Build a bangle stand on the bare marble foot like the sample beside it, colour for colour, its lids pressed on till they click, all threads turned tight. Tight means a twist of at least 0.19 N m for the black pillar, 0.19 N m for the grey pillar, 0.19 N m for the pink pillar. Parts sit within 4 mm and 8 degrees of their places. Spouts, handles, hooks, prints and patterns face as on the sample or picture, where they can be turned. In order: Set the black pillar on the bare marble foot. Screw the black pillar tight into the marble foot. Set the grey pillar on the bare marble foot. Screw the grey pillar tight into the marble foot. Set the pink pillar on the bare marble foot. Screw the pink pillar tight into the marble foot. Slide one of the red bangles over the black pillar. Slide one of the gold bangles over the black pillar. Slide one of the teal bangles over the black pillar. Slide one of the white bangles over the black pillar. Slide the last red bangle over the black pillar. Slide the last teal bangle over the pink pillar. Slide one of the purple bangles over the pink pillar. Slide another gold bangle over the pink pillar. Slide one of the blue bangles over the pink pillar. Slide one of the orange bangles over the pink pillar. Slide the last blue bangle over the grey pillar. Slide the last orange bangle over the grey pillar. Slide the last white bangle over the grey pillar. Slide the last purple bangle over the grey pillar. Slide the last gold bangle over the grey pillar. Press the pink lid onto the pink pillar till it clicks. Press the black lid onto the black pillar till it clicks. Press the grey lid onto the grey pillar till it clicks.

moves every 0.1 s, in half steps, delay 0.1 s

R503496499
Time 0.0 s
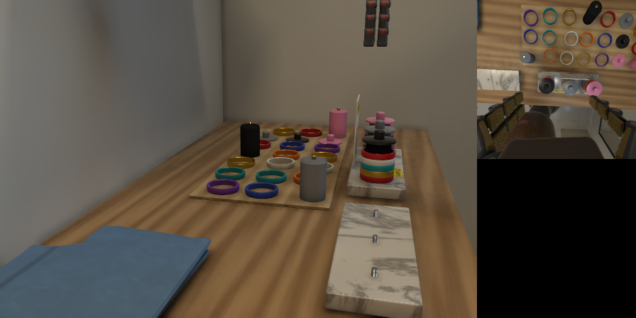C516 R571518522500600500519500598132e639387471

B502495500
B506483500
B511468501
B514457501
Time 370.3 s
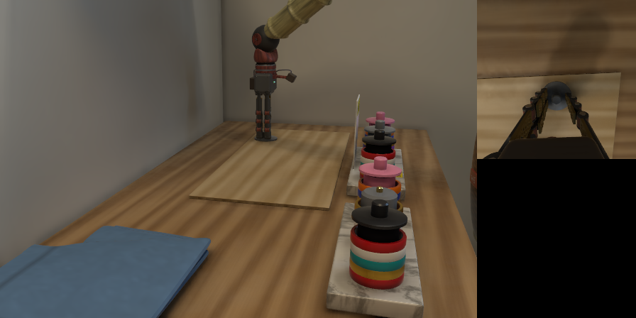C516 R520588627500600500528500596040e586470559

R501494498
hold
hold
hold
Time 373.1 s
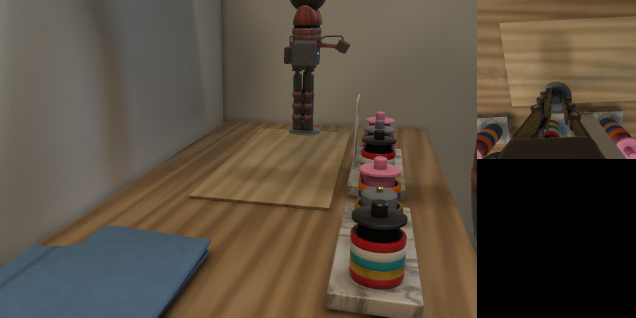C516 R537559525500600501528499596020e601409502

R522470371
R521470371
R519472370
R519476370
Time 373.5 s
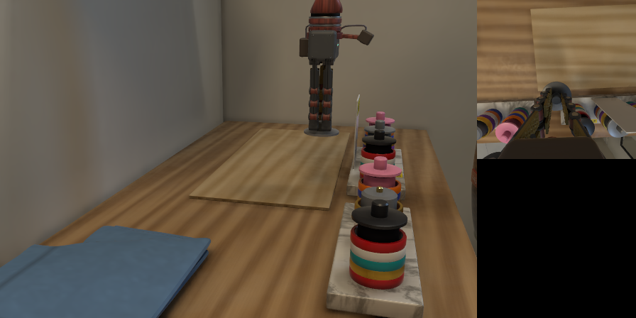C516 R542553497500600501528499596020e607402488

R521480369
R521484369
R523490369
R521494369
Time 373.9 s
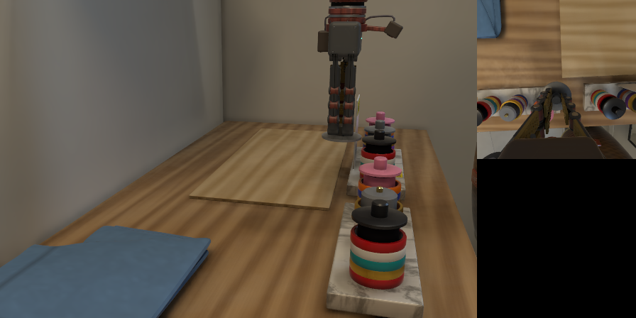C516 R546549469500600501528499596020e613399475

R521502371
R520508379
R516518399
R513524423
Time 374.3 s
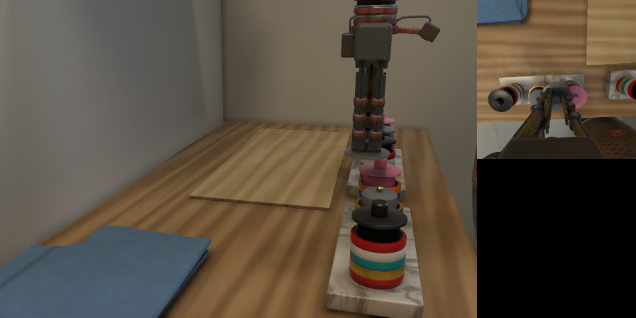C516 R550550441500600502528498596020e613400464

R508522452496500500500
R504516474
R500506489
R501500498
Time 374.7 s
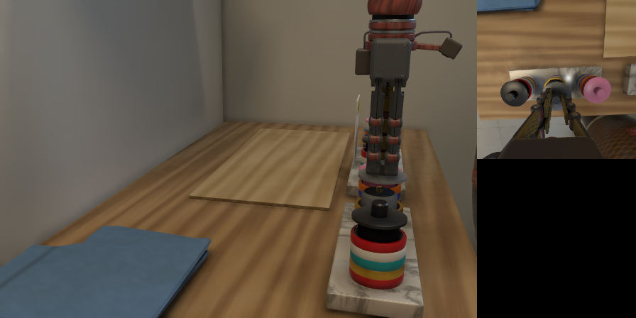C516 R552556430500600500528500596020e611403457

hold
hold
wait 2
R500498504
hold
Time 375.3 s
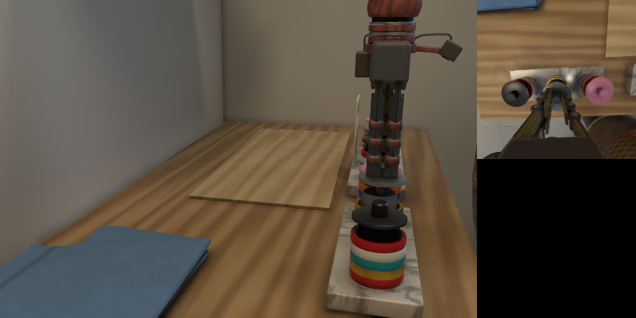C516 R552556429500600500528500596020e610404457

R503496503
hold
hold
R501504503
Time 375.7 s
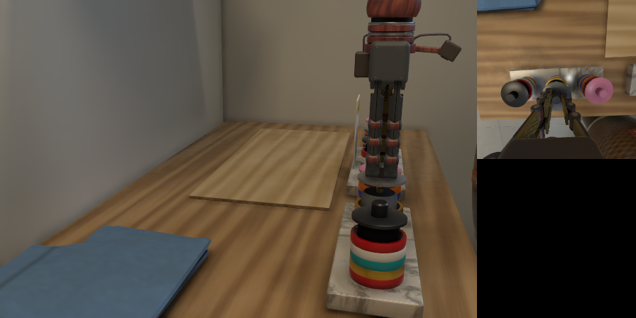C516 R552556429500600500528500596020e611403457

R501514503
R501518503
R502514501
R504514501
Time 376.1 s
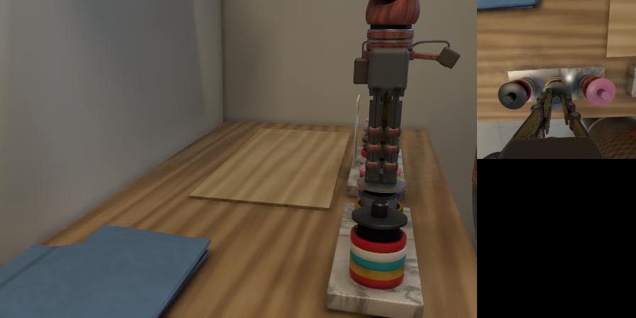C516 R552559430501600500528500596020e609405457

R504516501
R504518501
R504524501
R504532501
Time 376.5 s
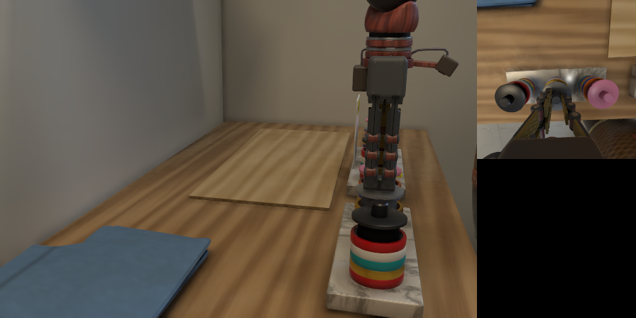C516 R551561430500600500528500596020e607407456

R504540501
hold
hold
R506526502
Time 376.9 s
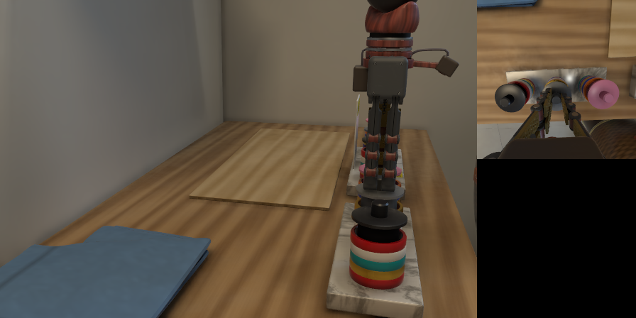C516 R551561430500600500528500596020e606407455

R506514502
R506502502
R506494502
R506492502
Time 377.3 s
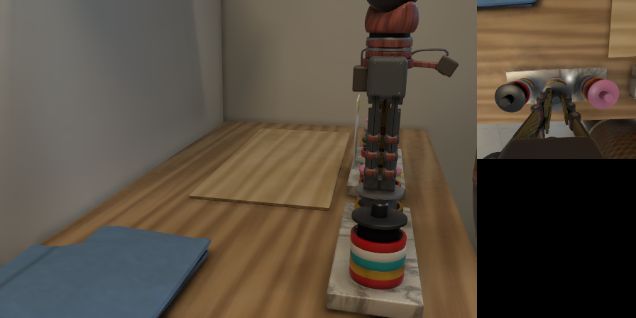C516 R551561430500600500528500596020e607407456

hold
hold
R504492501500500500540
R504492501500500500540
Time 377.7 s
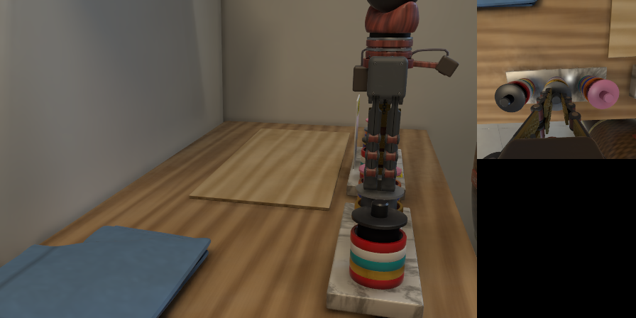C516 R551561430500600500528500596020e608406456

R504492501500500500540
R504492501500500500540
R504492501500500500540
R504492501500500500540
R502496501500500500540
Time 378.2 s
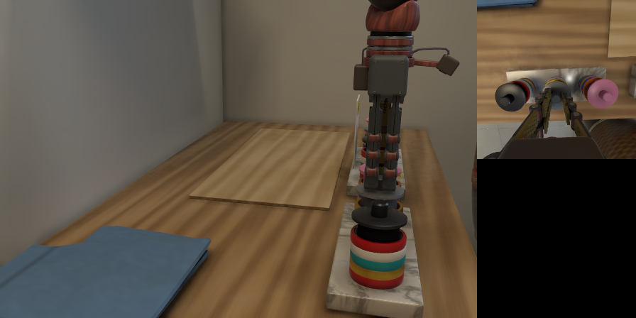C516 R552561430500600500528500596027e608406456

R500498500500500500535
hold
hold
hold
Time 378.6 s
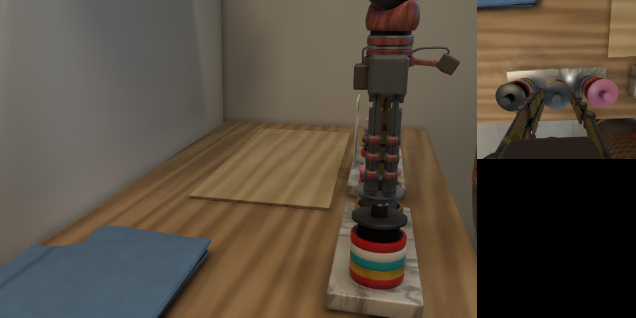C516 R552561429500600500528500596061e608406456

hold
R503488503
R503476503
R511464500
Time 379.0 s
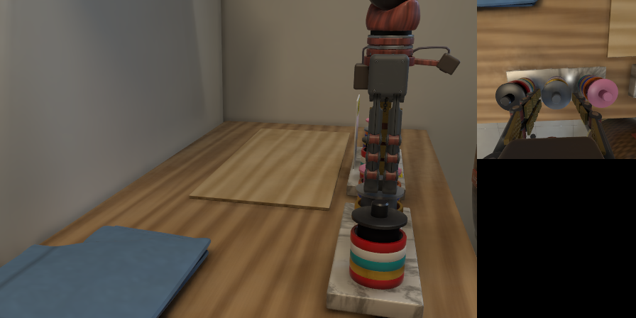C516 R552560430500600500528500596070e608406456

R526458493
R553462486
R581472480
R591482476
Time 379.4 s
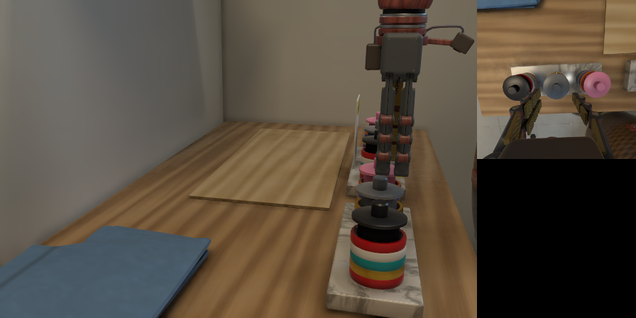C516 R557553428500600500528500596070e616400458

R584490477
R565494482499500497500
R542496491
R523498496
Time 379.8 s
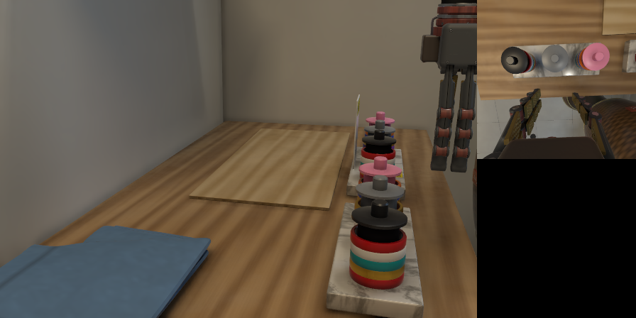C516 R574550423500600500528500596070e626396458

hold
R504496501
hold
hold
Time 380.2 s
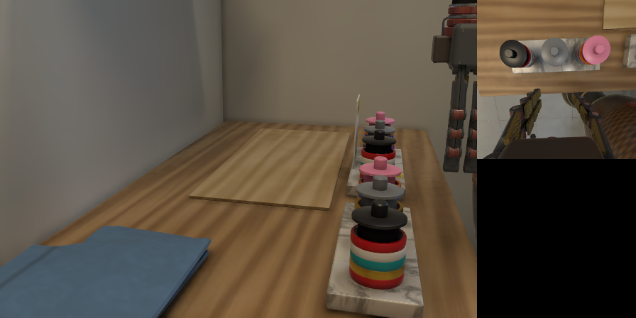C516 R577550422501600500528500596070e628396458

hold
hold
hold
hold
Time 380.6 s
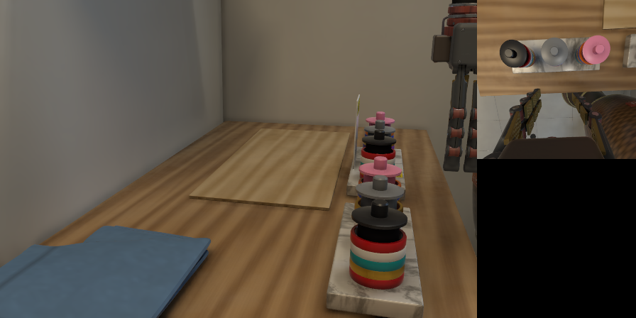C516 R577550422501600500528500596070e628396458

hold
hold
hold
hold
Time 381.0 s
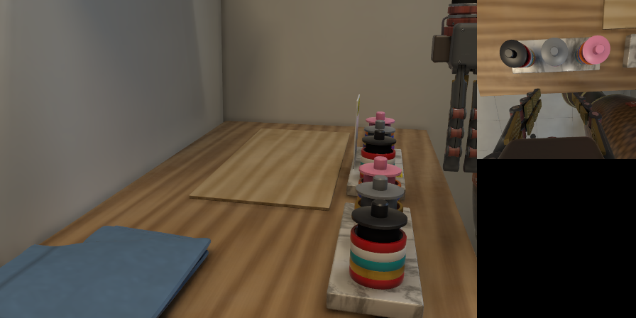C516 R577550422501600500528500596070e628396458

done
